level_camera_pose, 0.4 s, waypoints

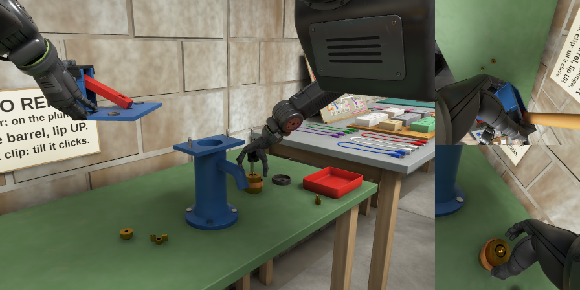R 101 352 952, 0 100 0, -88 0 48, 64, tips 12 1 104, 20 77 105, 5 77 105, -8 34 55, -18 33 49. L -280 65 665, 15 7 99, -9 -99 8, 81, tips 13 10 103, 19 -95 102, 4 -94 105, -10 -96 100, -24 -82 89. Base. Camera 414, -1 27 96, 100 2 0
R525588488500600500412500548064t500500500i500500500m500500500r500500500l500500500 L430516416515507599491401508081t500500500i500500500m500500500r500500500l500500500 B500500500

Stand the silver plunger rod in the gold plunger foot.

R525563488500600500411500547062t500502500m500498500 L430515416516506598488401508077t503457500i498547504m500532500r501522505
